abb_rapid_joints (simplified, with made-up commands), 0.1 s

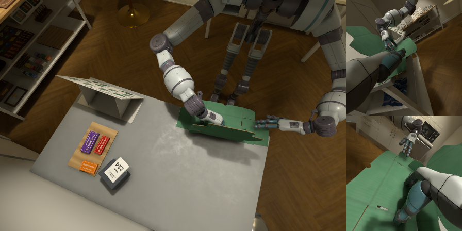R joints 81 42 -65 98 92 -65 -46, 678 -73 871, 1 2 -100, -1 100 2, 110, tips 21 -8 153, 30 122 155, 6 123 154. L joints 30 50 -9 109 95 -71 -61, 570 283 837, 7 -25 -97, -22 94 -26, 35, tips 72 -128 92, 37 -177 119, 7 -189 126. Torso joints 466. Base. Camera 1076 -120 1893, -34 -18 -93, -36 93 -5
T_ROB_R: MoveAbsJ [80.9,41.9,-65.1,97.7,92.0,-65.5,-46.1], v10, fine, tool0;
T_ROB_R: g_MoveTo 109.9;
T_ROB_R: Set_thumb [20.8,-7.8,153.4];
T_ROB_R: Set_index [29.8,121.7,155.0];
T_ROB_R: Set_middle [6.2,123.3,153.6];
T_ROB_L: MoveAbsJ [30.1,50.3,-9.0,108.5,95.1,-71.3,-60.6], v10, fine, tool0;
T_ROB_L: g_MoveTo 34.8;
T_ROB_L: Set_thumb [71.9,-127.9,91.5];
T_ROB_L: Set_index [37.4,-176.9,119.3];
T_ROB_L: Set_middle [6.5,-189.4,125.7];
Set_torso [466.1];
Set_base [0.0,0.0,0.0];

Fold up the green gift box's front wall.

T_ROB_R: MoveAbsJ [80.3,41.8,-65.2,97.1,92.0,-65.1,-46.6], v60, fine, tool0;
T_ROB_R: g_MoveTo 106.4;
T_ROB_R: Set_thumb [21.8,-5.2,154.1];
T_ROB_R: Set_middle [5.4,122.4,154.4];
T_ROB_L: MoveAbsJ [21.0,50.3,-5.3,116.1,93.5,-64.9,-56.7], v400, fine, tool0;
T_ROB_L: g_MoveTo 35.2;
T_ROB_L: Set_thumb [71.8,-128.1,91.6];
Set_base [-0.1,0.0,0.0];
